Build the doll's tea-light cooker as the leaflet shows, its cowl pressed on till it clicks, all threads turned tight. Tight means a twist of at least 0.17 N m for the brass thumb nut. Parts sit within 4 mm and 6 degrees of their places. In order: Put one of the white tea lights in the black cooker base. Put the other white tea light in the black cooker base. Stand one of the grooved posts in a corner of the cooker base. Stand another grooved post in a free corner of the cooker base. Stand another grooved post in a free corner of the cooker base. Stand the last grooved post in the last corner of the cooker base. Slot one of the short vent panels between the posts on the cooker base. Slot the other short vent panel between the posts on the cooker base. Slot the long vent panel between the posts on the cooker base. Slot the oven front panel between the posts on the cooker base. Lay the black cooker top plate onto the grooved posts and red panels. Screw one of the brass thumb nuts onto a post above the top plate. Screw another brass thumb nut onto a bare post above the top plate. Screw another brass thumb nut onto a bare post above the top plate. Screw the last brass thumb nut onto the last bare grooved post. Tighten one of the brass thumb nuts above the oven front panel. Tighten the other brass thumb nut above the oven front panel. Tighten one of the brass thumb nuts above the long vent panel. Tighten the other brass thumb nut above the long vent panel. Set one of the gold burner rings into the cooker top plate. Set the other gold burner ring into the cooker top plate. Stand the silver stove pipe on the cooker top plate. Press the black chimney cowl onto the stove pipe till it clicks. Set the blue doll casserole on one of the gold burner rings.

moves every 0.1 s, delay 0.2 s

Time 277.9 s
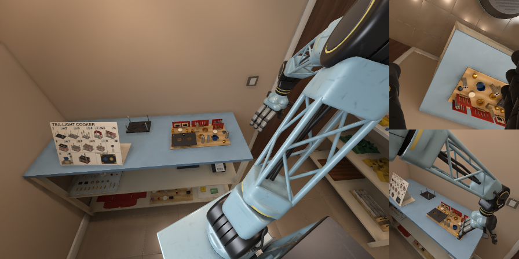C544 R604631410500600500412500453152t500408676i530590678m500590678r470590678e568508314

hold
B501500504
B503500514
B506500528
R498500501 B510500543
R498500501 B512501554
R498500501 B514501563
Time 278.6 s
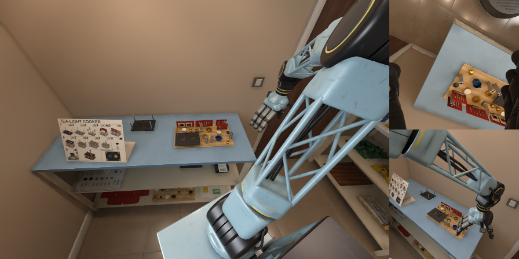C544 R604631410500600501412500453152t500408676i530590678m500590678r470590678e568508314

B515501569
B517501572
B516501571
R499500500 B516501567
B514501561
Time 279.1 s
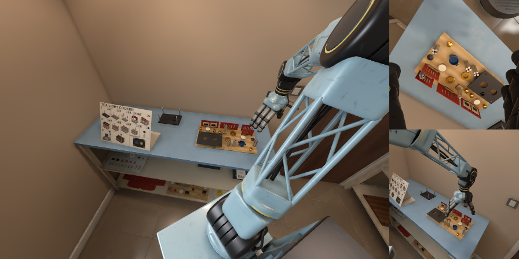C544 R604631411500600500412500453152t500408676i530590678m500590678r470590678e569508312

B512501551
B508500539
R502499499 B505500525
B503500510
R502500499 B504500495
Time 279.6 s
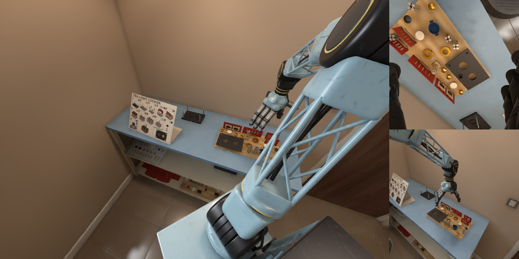C544 R604631411500600500412500453152t500408676i530590678m500590678r470590678e568508314

B509500480
B515500465
R501500500 B521499452
B525499441
B529498434
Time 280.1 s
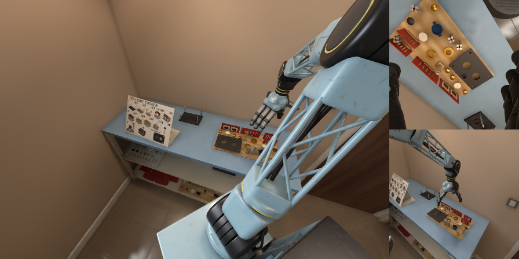C544 R604631410500600500412500453152t500408676i530590678m500590678r470590678e568508313

R500500500 B531498429
B532498428
B531498431
B529498435
B526499443
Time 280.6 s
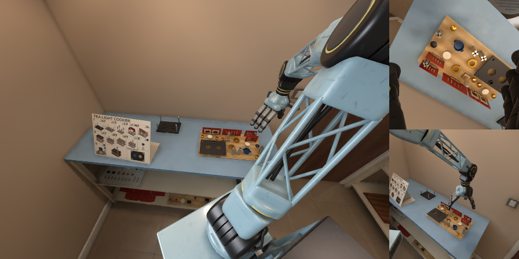C544 R605631410500600500412500453152t500408676i530590678m500590678r470590678e568508313

R500500500 B521499454
B515499466
B508500480
R499500500
R498499500
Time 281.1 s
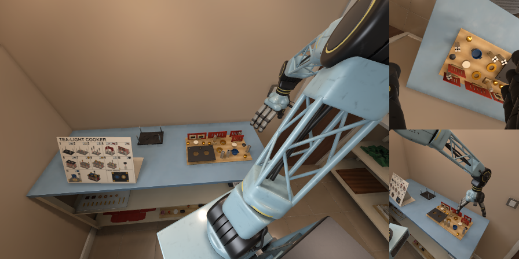C544 R605631410500600500412500453152t500408676i530590678m500590678r470590678e568508313

hold
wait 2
Ri500502499r500502499
Ri500510495r500510495
Ri500520490r500520490
Ri500523487r500523487
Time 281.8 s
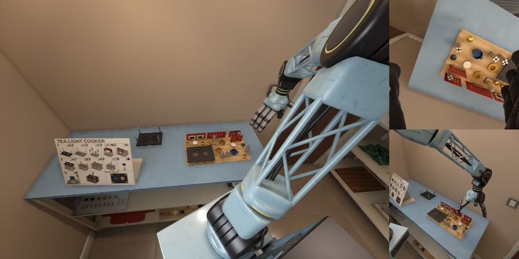C544 R604631410500600500412500453152t500408676i530591678m500590678r470591678e568508314

Ri500524484r500524484
hold
Ri500509492r500509492
Ri500503497r500503497
Ri500502498r500502498
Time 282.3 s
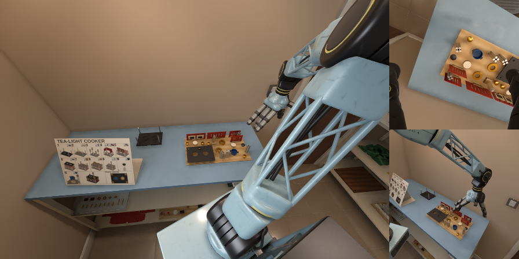C544 R604631410500600500412500453152t500407676i530619662m500590678r470619662e568508314

R497499498500501500500t500503500i500503497m500497500r500503497
R490498494500503500500t500507500m500494500
R480495489500506500500t500509500m500491500
R471493485500511500500t500510500m500490500
R466492481500514500500t500510499m500490499
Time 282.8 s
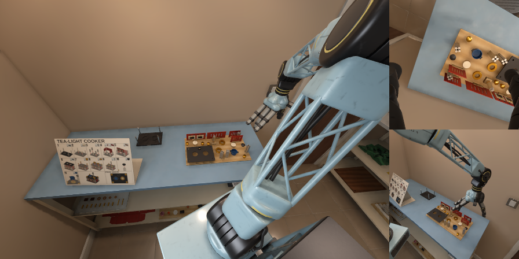C544 R602631409500600500411500455152t500411676i530621660m500586679r470621660e566507313

R464492479500516500500t500508499m500490499
R464492479500516500500t500507500m500490500
R467492482499514501500t500506500m500490500
R474494485499510501500t500507500m500495500
R481495489499507501500t500507500m500496500
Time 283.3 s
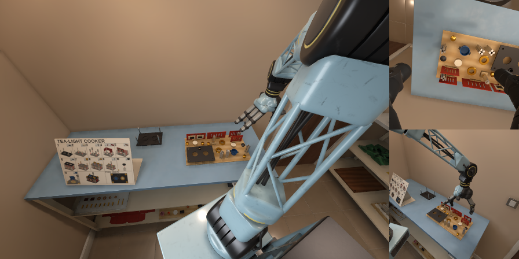C544 R586627400501600501402501478122t500425676i530621661m500570678r470621661e550502304

R486497493500505501500t500502500m500497500
R493498497t500505501i500502498m500484500r500502498
R499500499t500499500i500504496m500499500r500504496
Rt500502499
Rt500503499
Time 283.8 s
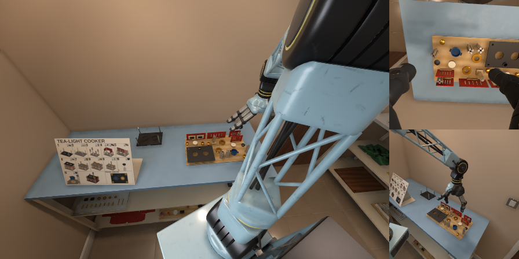C544 R576625395500600501400500490105t500431676i530620661m500560678r470620661e541500299

R499503502t500503500m500494500
R499509506500501500500t500505500m500489500
R500517511500502500500t500507500m500488500
R500524516499503500500t500510500m500489500
R499531521500505500500t500510500m500490500
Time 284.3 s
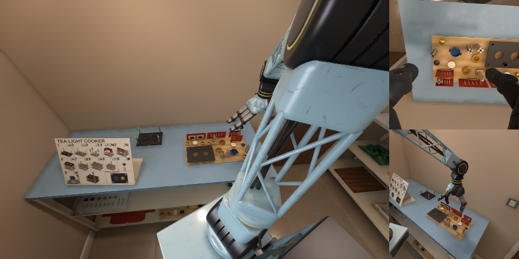C544 R576626395500600500400500490100t500434676i530620661m500558678r470620661e543500300

R499538525500506499500t500509500m500489500
R499541527500507499500t500508500m500489500e535515536
R499543529501508500500t500508500m500495500
R499543529501508500500t500510500m500495500
R498543528501508500500t500511500
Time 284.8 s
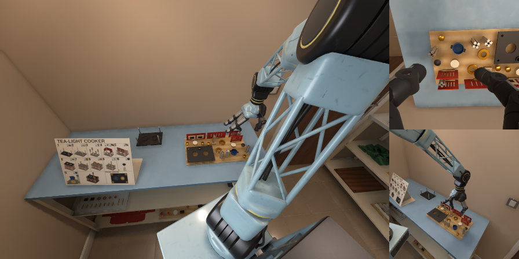C544 R576643407500600499400500500069t500447676i530620661m500539678r470620661e558506315

R498542529501508499500t500503500m500499500
R499541528501508499500t500505499i500504497m500490498r500504497
R499539526501507500500t500501500i500505496m500499500r500505496
R499535523501506500500t500505500m500501500
R499529520501505500500t500505500
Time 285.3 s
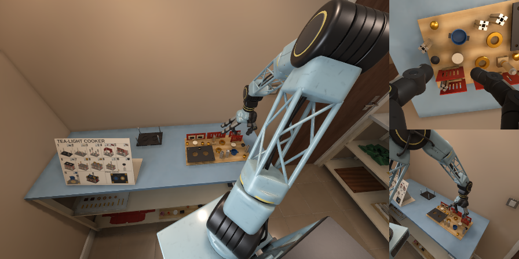C544 R575665421500600499401500515053t500457676i530620661m500533678r470620661e570517337

R499524516501504499500t500507499i500499500m500491498r500499500
R499519513501503499500t500502500i500502498m500501500r500502498
R499514509t500501500
R500508506i500503497r500503497
Ri500504496r500504496
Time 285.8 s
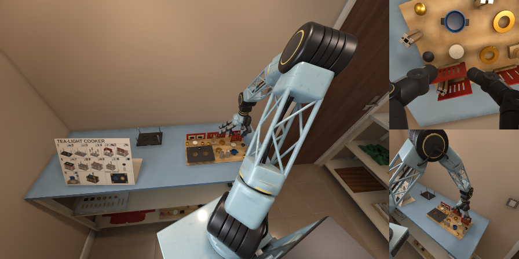C544 R574681431500600499403500523042t500464676i530620661m500529677r470620661e573527351

R500501500
Ri500503497r500503497
R500500500
R499503500
R498509499i500503497r500503497
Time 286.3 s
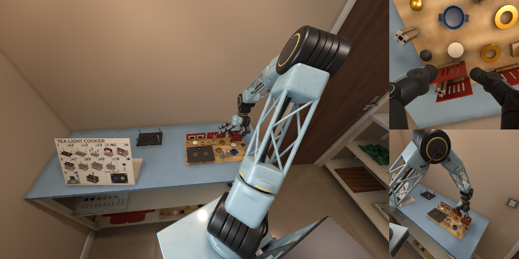C544 R574683433500600500403500524047t500463676i530621661m500534678r470621661e573528354

R498518498
R498527499i500503497r500503497
R499533499i500503497r500506495
R499534499i500503497
R500530500i500503497r500505496
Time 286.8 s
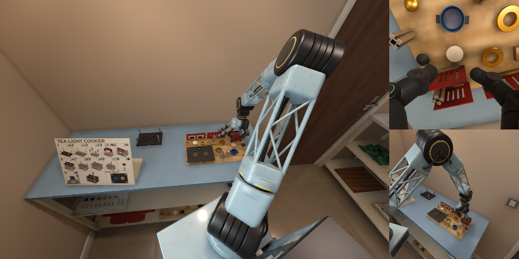C544 R573690432500600500403500524047t500463676i530618663m500534678r470618663e574532357

R500525500i500504496r500503497
R500520500
R499514500i500506495
R499508500
hold
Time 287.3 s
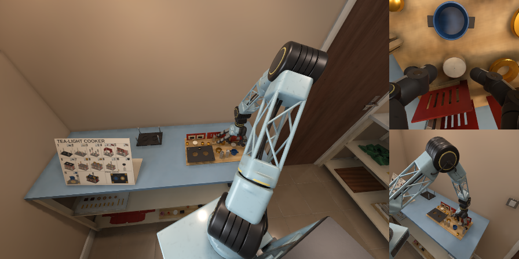C544 R573705432500600499403500524047t500463676i530615665m500534678r470624658e575540366

Ri500505496
Ri500505496
Ri500505496
R500501500i500504496
R500502500i500503497
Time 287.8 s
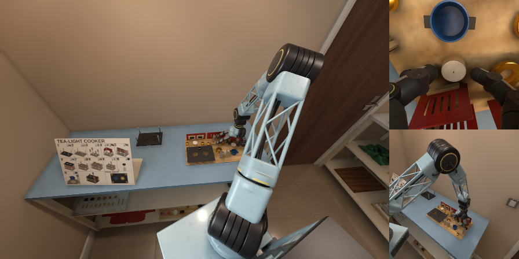C544 R573707432500600500403500524047t500463676i530619662m500534678r470625657e575541367

R500503500
hold
R500502500
R500502500
R500502499
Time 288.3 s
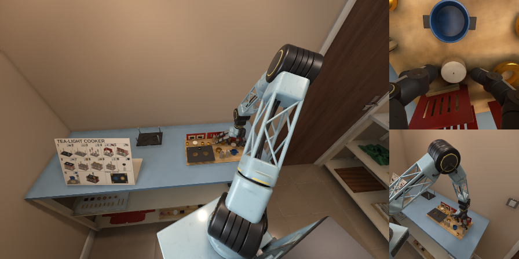C544 R573708432500600500403500524047t500463676i530624657m500534678r470625657e575542368

R500500500
hold
R500500500
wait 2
Rm500501501
Rt500501500m500500501
Rt500504500m500496500
R501499500500501500500t500508500m500495500
Rt500505500m500495500
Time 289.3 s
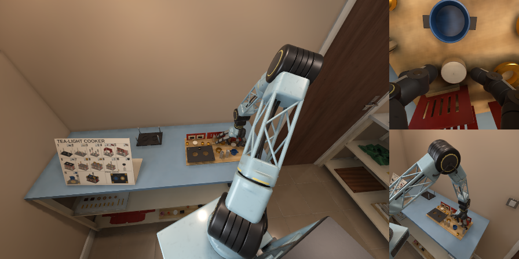C544 R573708432500600500403500524047t500464676i530625657m500534678r470625657e575542368

R500499500500500500500t500504500m500495500
Rt500504500m500495500
Rt500500501m500499500
Rt500503499i500498502m500495498r500498502
Rt500506498i500493506m500491497r500493506
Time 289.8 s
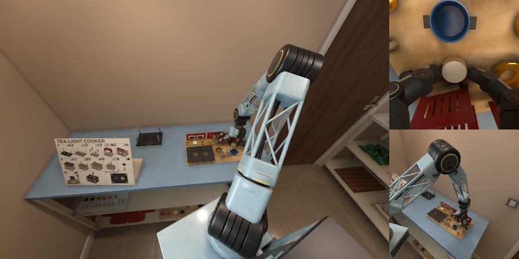C544 R573708432500600500403500524035t500470676i530625657m500528678r470625657e575542368

Rt500508497m500489496r500493506
Rt500507498i500492506r500492506
R500499499t500507498i500492506m500488497r500492506
R500493500i500492506r500492506
R498484500i500492505r500492505
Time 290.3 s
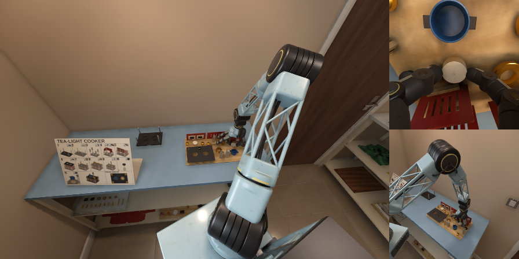C544 R573708432500600500403500524033t500471675i530617663m500527677r470617663e575542368

R494472500i500492505r500492505
R488463501500499500500i500492505m500489497r500492505
R475459503500498500500i500492505r500492505
R461460504500498500500i500493504r500493504
R446467505499497500500
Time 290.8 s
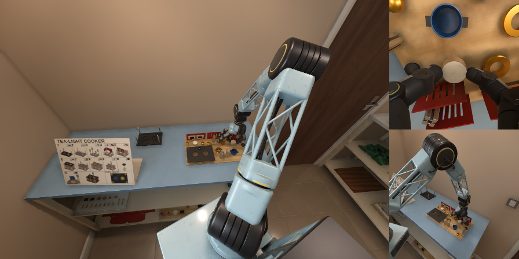C544 R571697432500600500403500524033t500471675i530605671m500527678r470605671e573535362

R438475506499496500500
R434484508500496500500
R432491508500496501500
R431495508500496501500
R431498508500495500500
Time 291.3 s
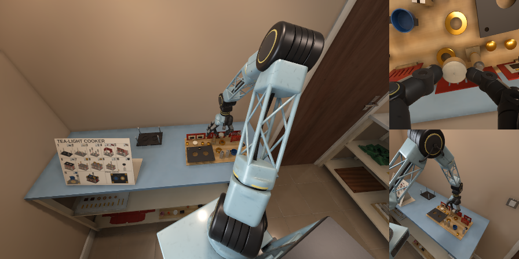C544 R544682435501600500402500518033t500471675i530599675m500527678r470599675e558527358

R431499507500495500500
R431500507500495501500
R431500507500495501500
R431500508500495500500
R431500508500495500500e469513515
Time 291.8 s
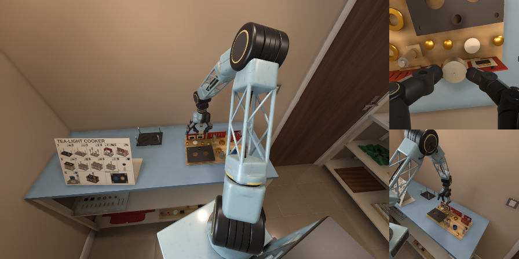C544 R512680439500600500401500511033t500471675i530599675m500527678r470599675e542528364

R431500507500495501500e470515516
R432500508500495501500e468515515
R431500508501495501500e465517514
R430500507501495500500e464519513
R431500507501495500500
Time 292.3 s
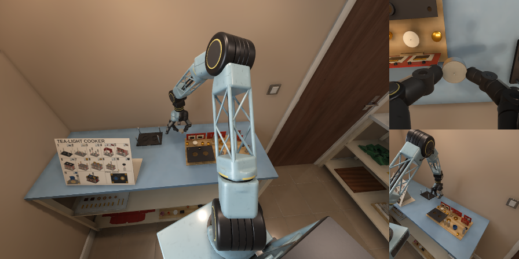C544 R476681442500600499400500502033t500471675i530598675m500527678r470599675e524535372

R432499507500495501500
R432500507500496501500
R436500507501496501500
R440500506501496500500
R448499506
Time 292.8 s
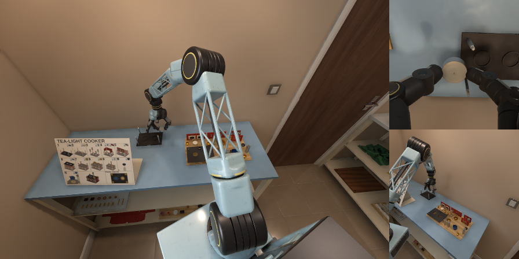C544 R436680447500600499400500493033t500471675i530598675m500527678r470599675e505547379

R455500505501498501500
R463500504501498501500
R470500503
R478500503500499500500
R485500502
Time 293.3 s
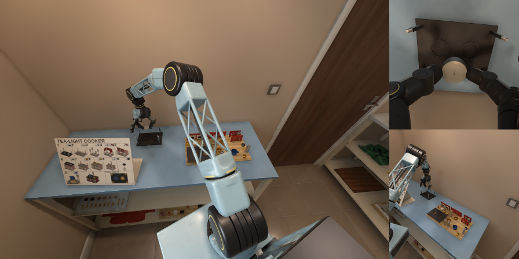C544 R410680450500600500401500488033t500471675i530598675m500527678r470599675e488558382

R492500501
R497499500
hold
hold
R499506499
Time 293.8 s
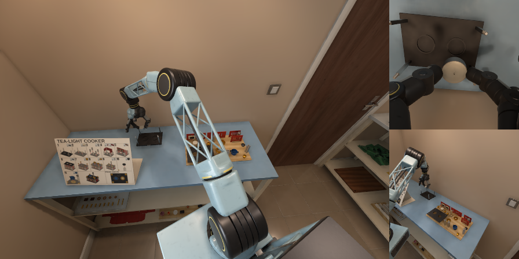C544 R403681450500600500401500487033t500471675i530598675m500527678r470599675e483563382

R498514498
R498524497
R499529498
R499531499
R500529500
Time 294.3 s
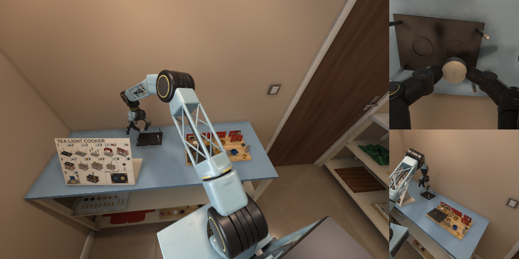C544 R402687450500600500401500487033t500471675i530598675m500527678r470599675e482565383

R500526500500500500500
R501521500
R500516500
R500511500
R500505500
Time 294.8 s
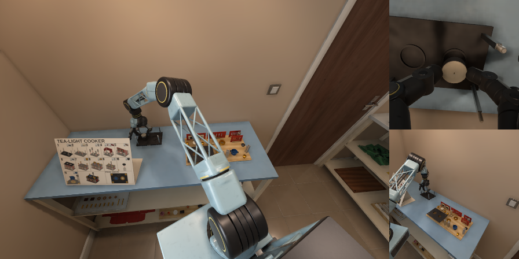C544 R402701449501600499401500487033t500471675i530598675m500527678r470599675e479573386

hold
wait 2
R500502499
R501504499
R501505499499500500500
R500505499
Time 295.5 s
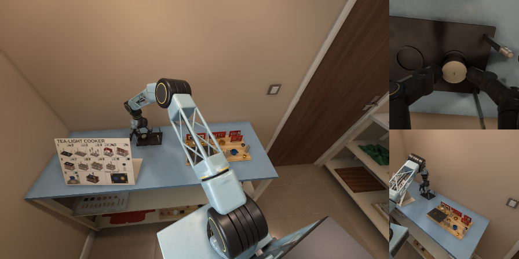C544 R402703449500600500401500487033t500471675i530598675m500527678r470599675e479574386

R500505500
R500504500
R500502500
R500502500e503502502
R500502500
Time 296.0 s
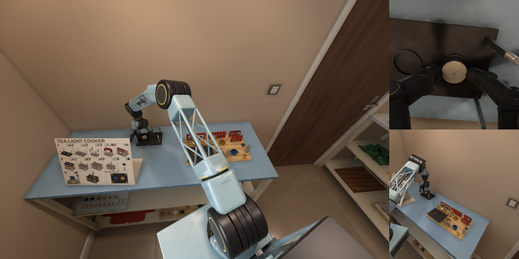C544 R402706449500600499401500487033t500471675i530598675m500527678r470599675e478576387

R501502500
R500501500
hold
hold
R500500500
hold
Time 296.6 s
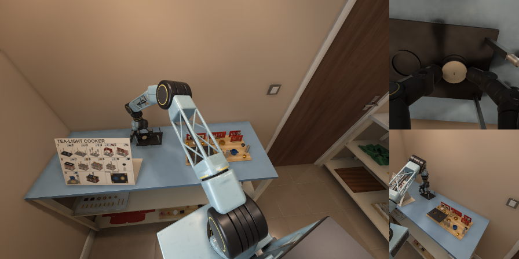C544 R402707449500600499401500487033t500471675i530598675m500527678r470599675e479577388

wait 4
Ri500499500m500490497r500499500
R501500500t500503499m500495499
Rt500499500i500501500m500500501r500501500
Ri500501500m500501500r500501500
R500500500t500499500
R500496500t500499500m500501499
R500490500t500498500m500501500
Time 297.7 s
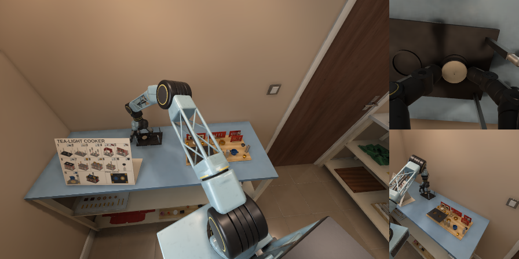C544 R402707449500600499401500487036t500470675i530599675m500529678r470599675e479577388

R500481500t500494500i500503498m500505500r500503498
R500475500i500514492m500505500r500514492
R500469499i500516490r500516490
R500467499i500514491r500514491
R500468500
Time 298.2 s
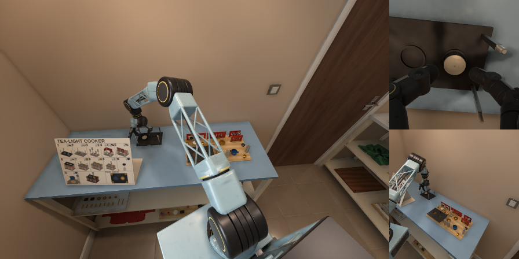C544 R402699449500600499401500487045t500465676i530608670m500533678r470608670e480573386

R500473500i500507495r500507495
R500479500
R500484500i500505496r500505496
R500491500i500507494r500507494
hold
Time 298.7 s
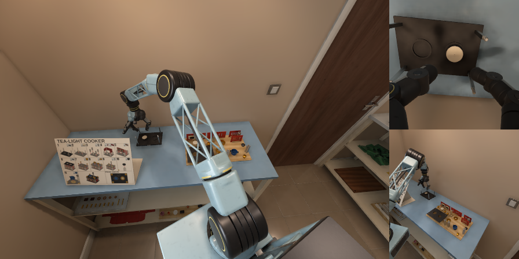C544 R402685449500600499401500487048t500463676i530618663m500534678r470618663e482565383

hold
hold
R509500499500499500500
R519500498
R531499497500498500500
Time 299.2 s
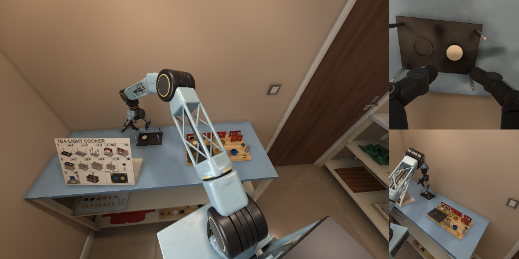C544 R402683449500600499401500487048t500463676i530624657m500534678r470624657e483564383

R539499495500497500500
R547500494500496500500
R553500493500496500500
R556499493500495500500
R556499493500494500500e540479496
